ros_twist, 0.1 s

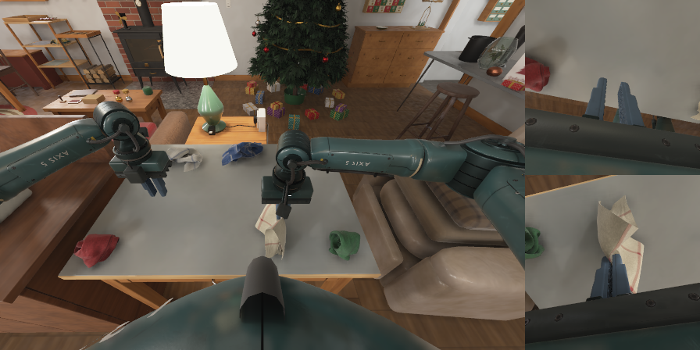R 396 -50 888, 0 4 -100, -4 100 4, 3. L 447 282 921, -1 0 -100, 1 -100 0, 18. Base. Head 0 45. Camera 111 0 1320, 71 0 -71, 0 -100 0

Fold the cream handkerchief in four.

right_twist: {linear: {x: -0.001, y: -0.085, z: -0.048}, angular: {x: 0.18, y: 0.00, z: 0.01}}
right_gripper: {position: 0.003}
left_twist: {linear: {x: 0.000, y: 0.000, z: 0.000}, angular: {x: 0.00, y: 0.00, z: 0.00}}
left_gripper: {position: 0.018}
cmd_vel: {linear: {x: 0.000, y: 0.000}, angular: {z: 0.00}}
head: {pan: 0.00, tilt: 0.00}
